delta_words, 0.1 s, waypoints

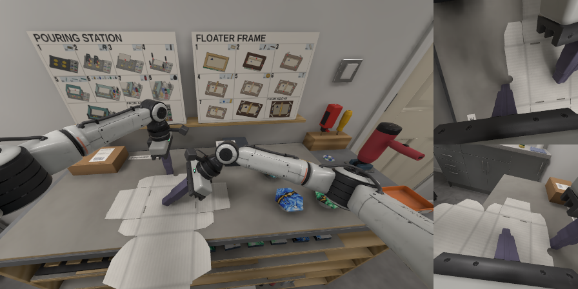R -161 422 277, -74 65 -16, -23 -1 97, 0. L -190 428 413, 0 100 0, 9 0 -100, 0. Base. Head -12 35. Camera 1292, 0 58 82, 100 0 0

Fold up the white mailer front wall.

R right 3 down 12 near 1 tipright 2 L up 8 near 7 tipaway 0 B500500500 E505500
